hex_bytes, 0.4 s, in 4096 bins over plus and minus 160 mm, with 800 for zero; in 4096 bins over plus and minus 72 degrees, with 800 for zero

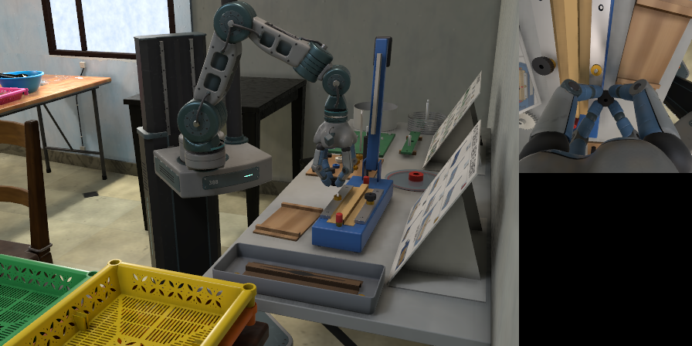R 185 508 1384, 0 100 1, -48 -1 88, 21, tips 0 -20 156, 20 0 157, 0 20 157, -19 0 156. Base. Camera 613, -1 33 94, 100 2 0

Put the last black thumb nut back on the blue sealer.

8EE61F7F780180269CF62800800800800800800800800800800800800800800800
